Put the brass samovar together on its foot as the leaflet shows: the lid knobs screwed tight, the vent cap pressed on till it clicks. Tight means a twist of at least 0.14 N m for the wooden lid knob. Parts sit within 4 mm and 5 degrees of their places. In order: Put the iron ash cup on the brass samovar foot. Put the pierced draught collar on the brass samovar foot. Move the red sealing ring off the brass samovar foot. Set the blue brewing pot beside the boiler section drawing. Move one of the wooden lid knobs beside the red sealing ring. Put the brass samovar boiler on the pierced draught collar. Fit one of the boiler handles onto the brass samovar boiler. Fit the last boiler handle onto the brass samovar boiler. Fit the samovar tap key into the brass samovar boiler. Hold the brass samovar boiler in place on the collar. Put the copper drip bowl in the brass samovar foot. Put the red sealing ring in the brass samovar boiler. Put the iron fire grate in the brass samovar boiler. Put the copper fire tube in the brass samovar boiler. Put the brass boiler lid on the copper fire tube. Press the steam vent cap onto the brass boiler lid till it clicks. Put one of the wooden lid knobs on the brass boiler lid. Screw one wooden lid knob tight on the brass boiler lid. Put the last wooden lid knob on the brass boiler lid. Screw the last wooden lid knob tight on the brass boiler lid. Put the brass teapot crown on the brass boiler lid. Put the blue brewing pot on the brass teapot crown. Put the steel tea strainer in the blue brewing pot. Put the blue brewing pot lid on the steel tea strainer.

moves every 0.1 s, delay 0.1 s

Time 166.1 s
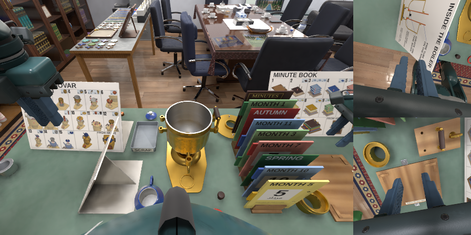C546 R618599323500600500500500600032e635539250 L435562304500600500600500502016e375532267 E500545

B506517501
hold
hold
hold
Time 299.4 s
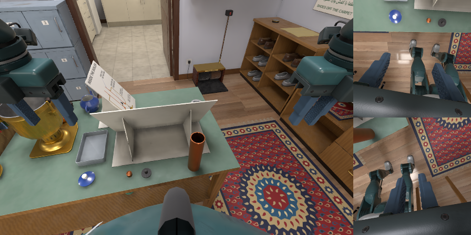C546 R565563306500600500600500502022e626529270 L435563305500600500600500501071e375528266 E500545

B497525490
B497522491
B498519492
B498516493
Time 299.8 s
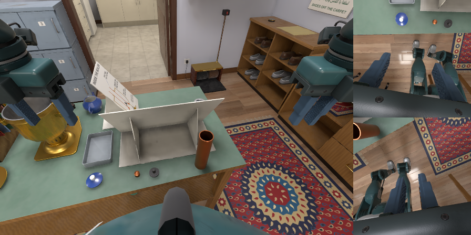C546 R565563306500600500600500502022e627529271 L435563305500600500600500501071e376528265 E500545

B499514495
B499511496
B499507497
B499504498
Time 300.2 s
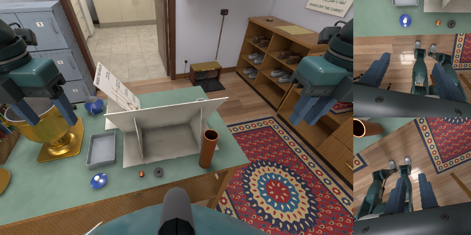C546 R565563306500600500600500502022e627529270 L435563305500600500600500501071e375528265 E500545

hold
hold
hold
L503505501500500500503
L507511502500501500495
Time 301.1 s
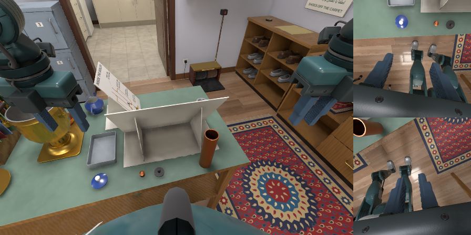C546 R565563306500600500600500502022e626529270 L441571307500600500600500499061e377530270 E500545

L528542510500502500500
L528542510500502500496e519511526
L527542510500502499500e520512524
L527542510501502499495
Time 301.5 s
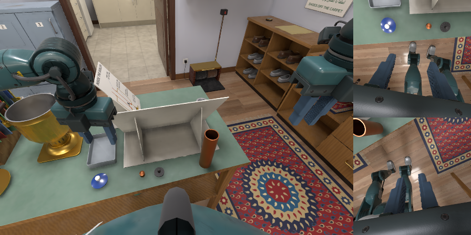C546 R565563306500600500600500502022e626529270 L452589311500600500600500496053e384535281 E500545

L527542510501502500500
L528542510500502500496
L528542511500502500500
L527542511501503499496
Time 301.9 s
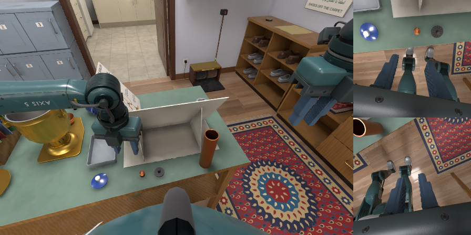C546 R565563306500600500600500502022e626529270 L465610316500600499600500493044e397545294 E500545

L527542510
L527541510500502500497
L525538510500502500500
L522533508501502500500
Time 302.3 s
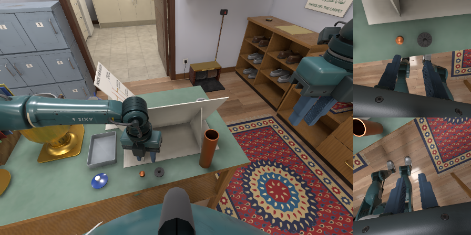C546 R565563306500600500600500502022e626529270 L477627321500600499599500490037e409555300 E500545

L516524506
L509514504
L504507502
L501502500500501500503
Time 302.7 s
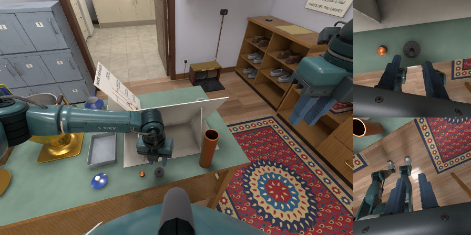C546 R565563306500600500600500502022e626529270 L482637323500600500599500488037e415560301 E500545

L500500500
L500499500500500500496
hold
hold
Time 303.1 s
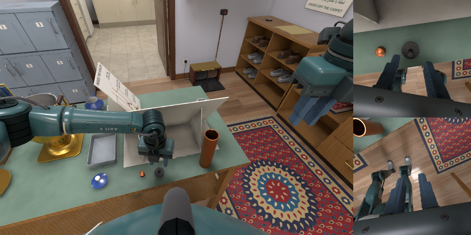C546 R565563306500600500600500502022e626529270 L483637323500600500599500488037e415559302 E500545

hold
L499504500
L498509500
L497517499
L497521499
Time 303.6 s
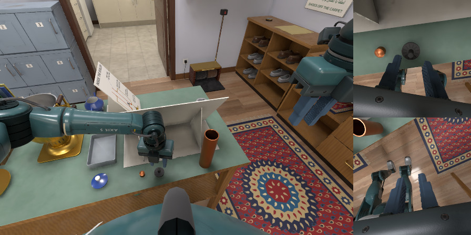C546 R565563306500600500600500502022e626529270 L482638323499600500599500488036e415560301 E500545

L498523499
L500520499
L500516499
L500510500
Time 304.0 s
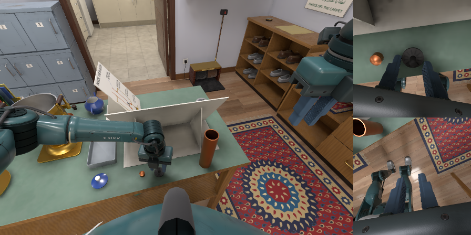C546 R565563306500600500600500502022e626529270 L481648322499600500599501488036e416566300 E500545

L500505501500500499500
hold
L500500500
hold
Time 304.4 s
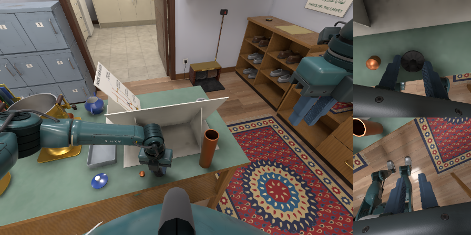C546 R565563306500600500600500502022e626529270 L481650323500600500599500488036e416566300 E500545

L500500500500500500464
hold
hold
hold
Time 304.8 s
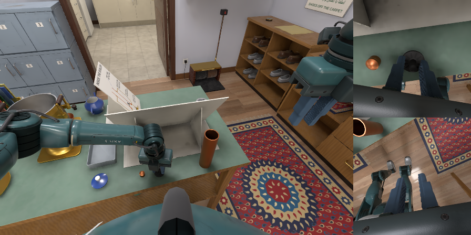C546 R565563306500600500600500502022e626529270 L481650323500600500599500488020e416566300 E500545

hold
hold
L500499500
L500496500
L500491500
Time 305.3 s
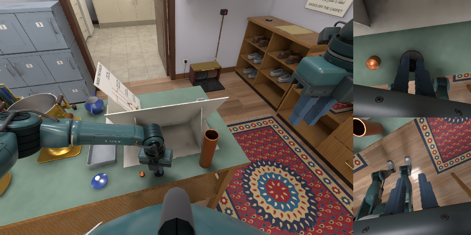C546 R565563306500600500600500502022e626529270 L481650323500600500599500488011e416566300 E500545

L500483500
L500477500
L500474500
L500476500e497483504
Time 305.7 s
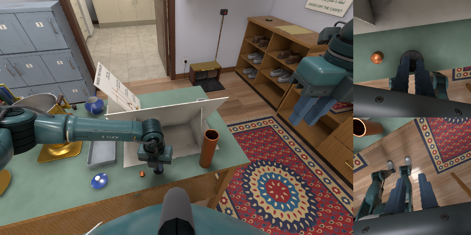C546 R565563306500600500600500502022e626529270 L481644323500600500599500488011e415563300 E500545

L500481500e498487503
L500488500
L500494500
hold
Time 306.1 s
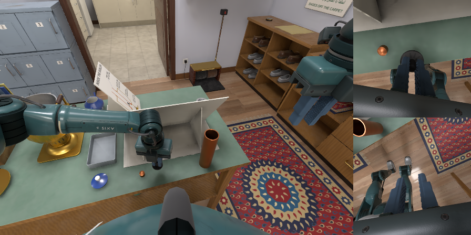C546 R565563306500600500600500502022e626529270 L481636323500600500599500488011e413558301 E500545

hold
hold
L495496499500499500500
L488491497500498500500
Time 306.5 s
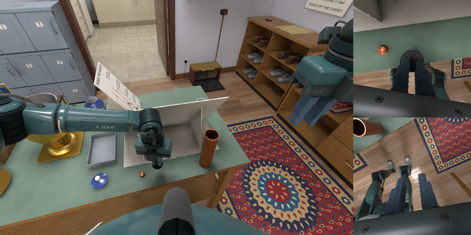C546 R565563306500600500600500502022e626529270 L481635323500600500599500488011e413558301 E500545

L476483494500496500500
L466477491500494500500
L459472490500493500500
L457470490499493501500
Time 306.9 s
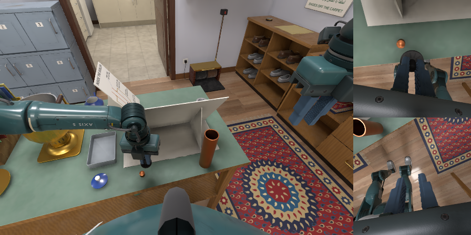C546 R565563306500600500600500502022e626529270 L468625319501600500600499496011e399552294 E500545

L456469490499493501500
L455469489500492500500
L455469489500492500500
L455468489499492500500
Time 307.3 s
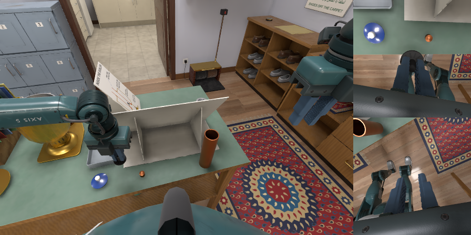C546 R565563306500600500600500502022e626529270 L451614314501600501600499506011e387546284 E500545

L455468489499493501500
L455469490499493501500
L454470492500492500500
L453471496500491500500
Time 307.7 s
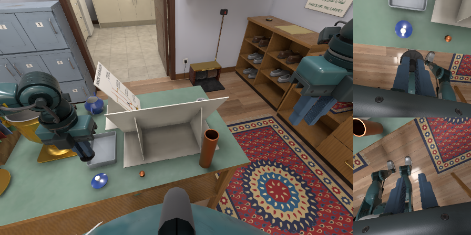C546 R565563306500600500600500502022e626529270 L432600310500600500599500517011e374541266 E500545

L452474504499491501500
L452478513499491501500
L454483523500490500500
L456489531500490500500
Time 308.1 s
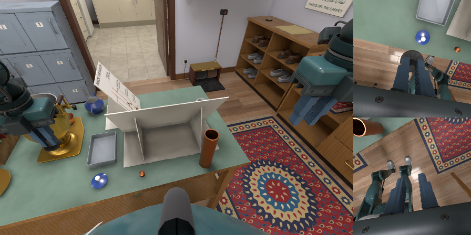C546 R565563306500600500600500502022e626529270 L409589314501600500595499532011e369539251 E500545

L459494538500490501500e505495514
L463498542500491501500e507494521
L465499544501491501500
L466500544501491501500
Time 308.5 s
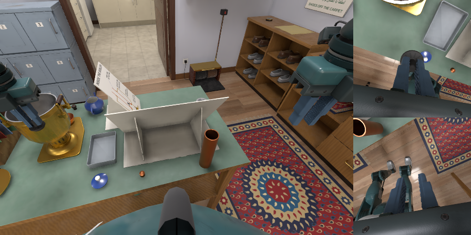C546 R565563306500600500600500502022e626529270 L395587328501600499590499543011e370537256 E500545

L466501545500491501500
L466501545500492501500
L468501542501492501500
L469501540501492501500
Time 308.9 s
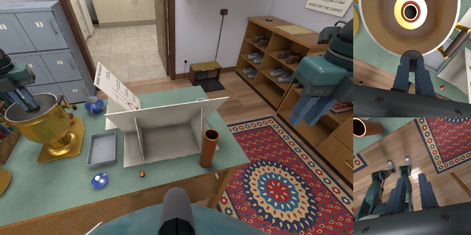C546 R565563306500600500600500502022e626529270 L379587346501600499584499555011e376537270 E500545

L476509532501494501500
L484520523501496501500
L491530513
L497535505500499501500
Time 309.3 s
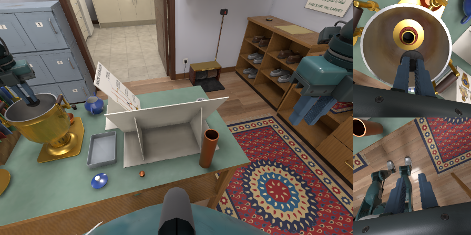C546 R565563306500600500600500502022e626529270 L370595358501600500579499561011e388539285 E500545

L500538501
L501538501
L501537501
L501536500
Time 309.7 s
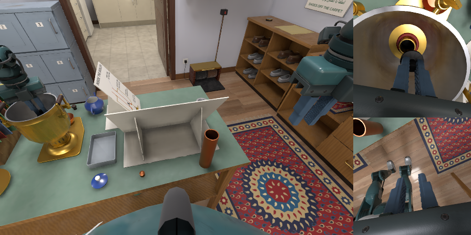C546 R565563306500600500600500502022e626529270 L370611358501600500579500562011e389547287 E500545

L500530500
L500522500
L500512500
hold
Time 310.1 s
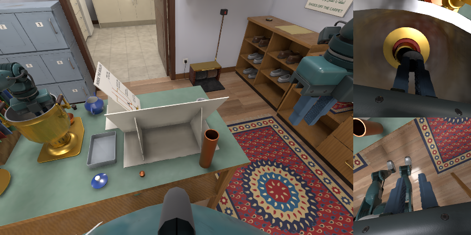C546 R565563306500600500600500502022e626529270 L370620358501600500579500562011e391551288 E500545

hold
L499501498
L497502496
L496502494
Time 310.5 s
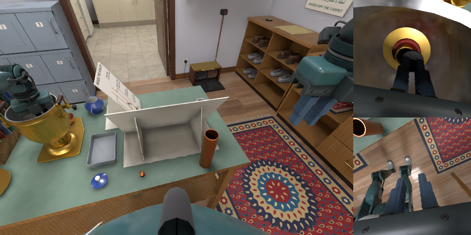C546 R565563306500600500600500502022e626529270 L369621357501600500579500562011e391552287 E500545

L496501495
L497502497
L499504499
L500506500
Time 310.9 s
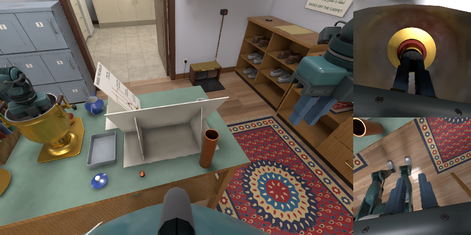C546 R565563306500600500600500502022e626529270 L368622356501600500579500562011e389552286 E500545

L501506500
L501506500
L500505500
hold
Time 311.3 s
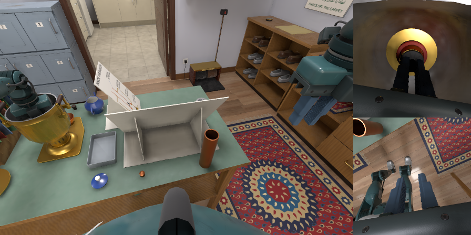C546 R565563306500600500600500502022e626529270 L368625356500600500579500562011e390553287 E500545

hold
hold
L500502500500500500515
L500502500500500500513
hold
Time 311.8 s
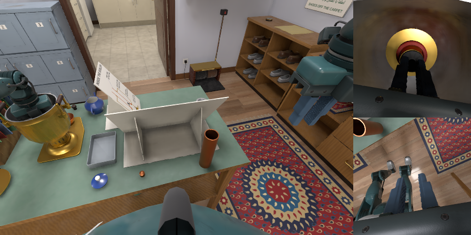C546 R565563306500600500600500502022e626529270 L368625356500600500579500562019e390553287 E500545

hold
hold
hold
L500494500
L500486500
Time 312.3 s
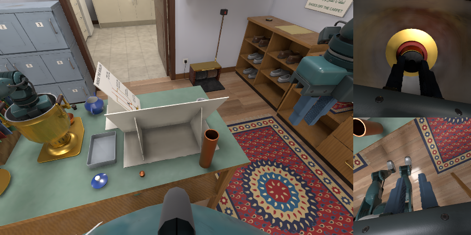C546 R565563306500600500600500502022e626529270 L368625356501600500579500562024e390553287 E500545

L500474500
L500466499
L500461500
L500460500
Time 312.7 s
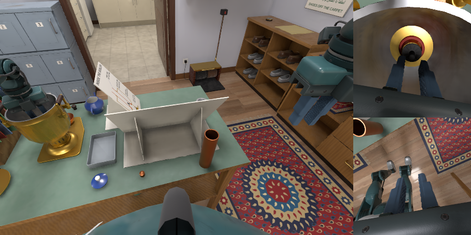C546 R565563306500600500600500502022e626529270 L368613356500600500579500562024e387548285 E500545

L500460500
Re500500500 L501459500500500500504e497479498
L504460499
L512462499500498500504
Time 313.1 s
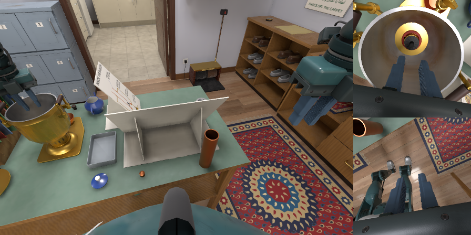C546 R565563306500600500600500502022e626529270 L368596356500600500579499562028e385541283 E500545

L528473497499495499500
L543484496499493498504
L551491495499492498500
L553494494499491498504
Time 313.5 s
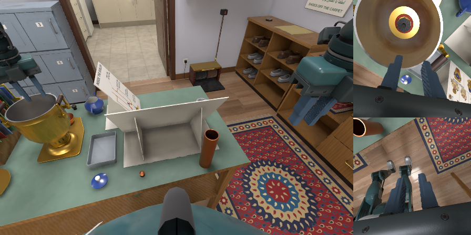C546 R565563306500600500600500502022e626529270 L382586355502600500574499568032e384535281 E500545

L554495494499491498500
L554495495499491498505
L555496495499491498500
L554496495499491498504e509496510
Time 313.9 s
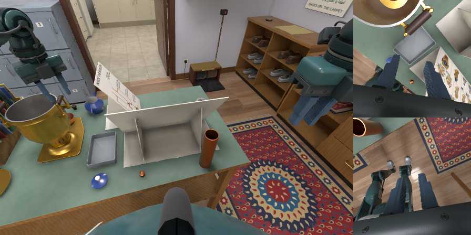C546 R565563306500600500600500502022e626529270 L405583353504600499564499577041e384535281 E500545

L554495495499491498500e511494511
L554495494499491498504
L554496494499491498500
L554495494499491498504
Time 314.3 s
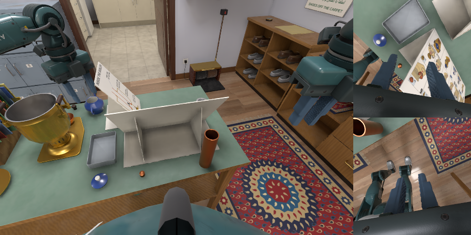C546 R565563306500600500600500502022e626529270 L428581351506600498553498585049e388533286 E500545

L554495494499491498500
L554495495499491498504
L555495495499491498500
L554495494499490498504e527492517
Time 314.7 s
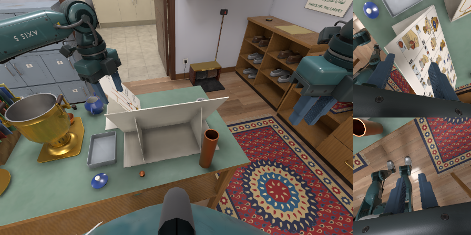C546 R565563306500600500600500502022e626529270 L454579349509600498539499592057e400532295 E500545

L553495494499491498500
L554495494499491498504
L554495495499491498500
L554495495500491498504
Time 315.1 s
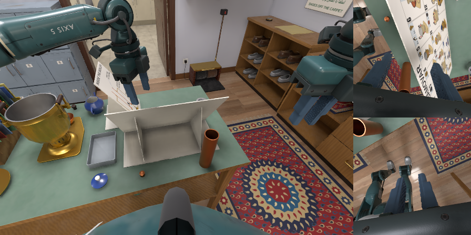C546 R565563306500600500600500502022e626529270 L474577347511599498528499596065e409529300 E500545

L554495495500491498500
L553495495499491498504
L550496495499492498500
L545496495500493498500
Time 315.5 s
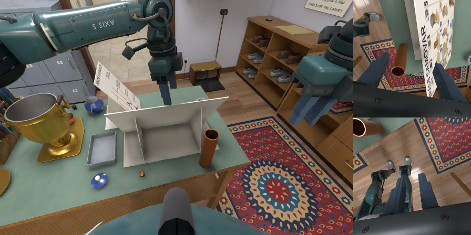C546 R565563306500600500600500502022e626529270 L500575345514599498513500599073e429527307 E500545

L532497496500494499500
L519498498500496499500
L509499499
hold
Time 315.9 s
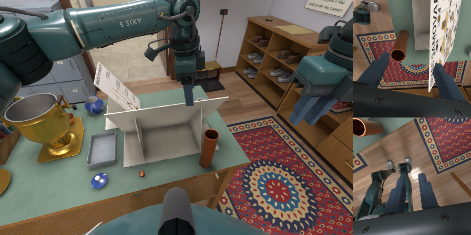C546 R565563306500600500600500502022e626529270 L509574344515599499507500600073e436527308 E500545

hold
hold
B498498499
B494491495
B489483490
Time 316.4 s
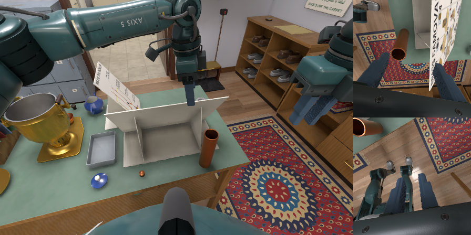C546 R565563306500600500600500502022e627529270 L510574344515599499507500600073e438527308 E500545

B484477487
B483476486
B486479488
B492487493
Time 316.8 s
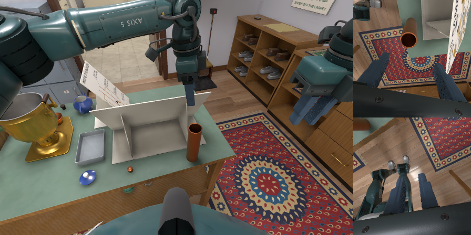C545 R565563306500600500600500502022e624529272 L510573344515599499507500600073e435527309 E500545

hold
hold
hold
hold
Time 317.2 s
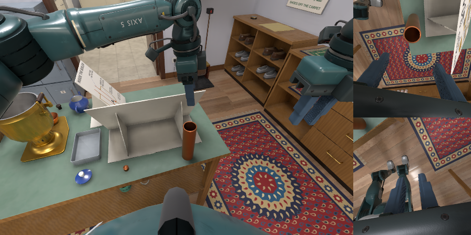C546 R565563306500600500600500502022e627529270 L510574344515599499507500600073e437527308 E500545

hold
hold
hold
L500506500
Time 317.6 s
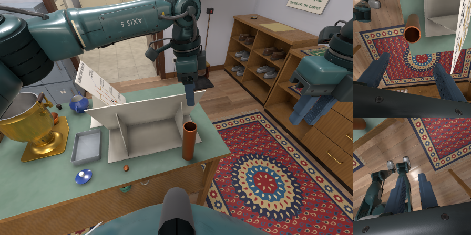C546 R565563306500600500600500502022e626529270 L510574344515599499507500600073e437527308 E500545

L500514500
L500527500
L499538500
L499544500
